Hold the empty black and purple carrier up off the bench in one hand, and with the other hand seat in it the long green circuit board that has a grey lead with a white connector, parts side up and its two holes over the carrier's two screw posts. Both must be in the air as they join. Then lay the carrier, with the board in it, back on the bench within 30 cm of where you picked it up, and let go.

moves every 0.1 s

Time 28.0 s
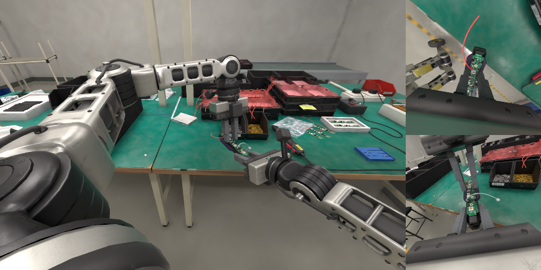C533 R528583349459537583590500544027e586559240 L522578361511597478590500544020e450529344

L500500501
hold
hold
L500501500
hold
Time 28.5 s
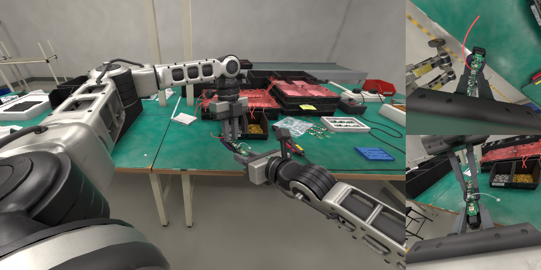C533 R528583349459537583590500544027e586559241 L522578361511597478590500544020e450529344

hold
hold
hold
hold
L500500500500500500530
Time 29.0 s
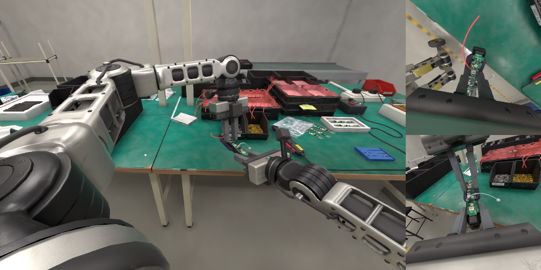C533 R528583349459537583590500544027e586559241 L522578361511597478590500544020e450529344

hold
hold
hold
L500503499
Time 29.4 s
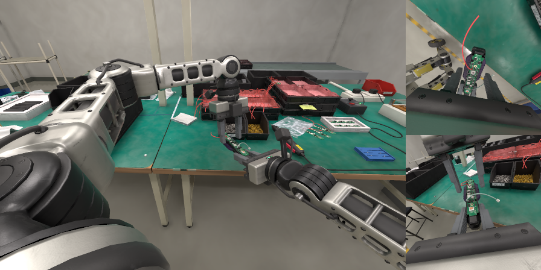C533 R528582349458537583590500545027e586559241 L522578361511597478590500544050e450529344

L499508498499500500500
L499510499
L500506500
L501502500
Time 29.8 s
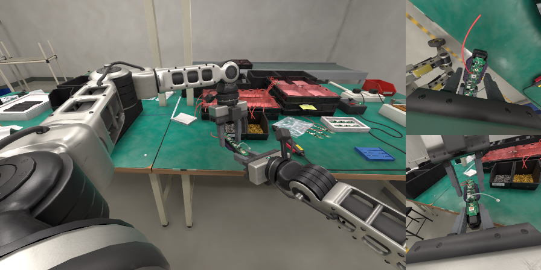C533 R528583349458537583590500544027e586559240 L522581361511597477590500544050e450530344

L500501500
L500501500500500500460
L500500500500500500460
L500500500500500500460
